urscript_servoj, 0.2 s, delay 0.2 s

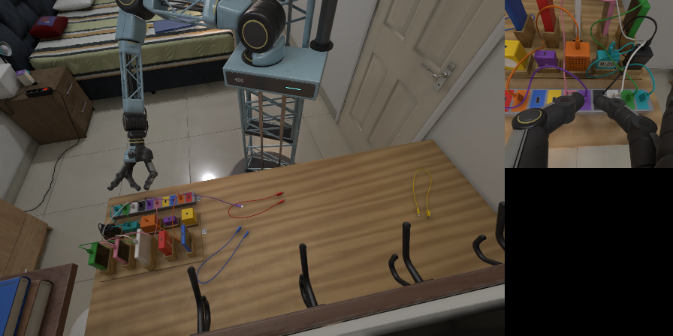R joints 95 82 40 106 39 12 -57, 535 -415 132, 71 28 -65, 41 -91 6, 12, tips 0 -19 176, 30 118 163, 0 16 178, -30 125 156. Torso joints 727. Camera 904 253 1016, -54 -21 -81, -31 95 -4
servoj([1.6601, 1.4243, 0.7046, 1.8499, 0.6748, 0.2160, -1.0034])
rq_move(235)
set_thumb([0.000, -0.019, 0.176])
set_index([0.030, 0.118, 0.163])
set_middle([0.000, 0.016, 0.178])
set_ring([-0.030, 0.125, 0.156])
set_torso([0.727])

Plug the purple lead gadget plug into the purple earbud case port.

servoj([1.4389, 1.3146, 0.6469, 1.7980, 0.7339, 0.1609, -0.8554])
rq_move(224)
set_thumb([0.000, -0.022, 0.176])
set_index([0.030, 0.121, 0.160])
set_middle([0.000, 0.020, 0.178])
set_ring([-0.030, 0.125, 0.157])
